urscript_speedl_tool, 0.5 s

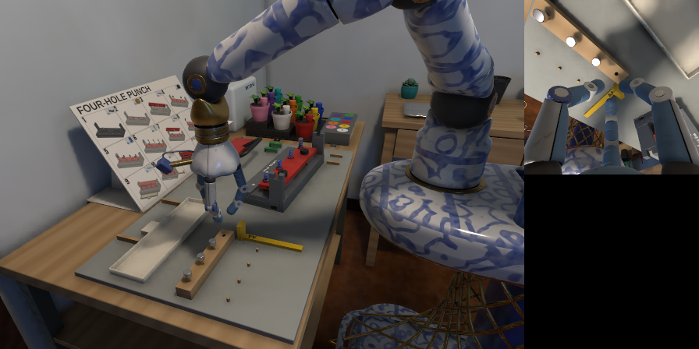R -91 350 541, 1 100 0, 16 0 99, 23, tips 0 -20 147, 17 10 146, -17 9 147. Base. Camera 453, -1 45 89, 100 3 0

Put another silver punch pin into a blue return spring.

speedl(in_tool([0.016, -0.050, 0.025, -0.01, -0.01, 0.05]), a=5)
rq_move(214)
set_thumb([0.000, 0.000, 0.000])
set_index([0.000, 0.000, 0.000])
set_middle([0.000, 0.000, 0.000])
set_base([0.000, 0.000, 0.000])
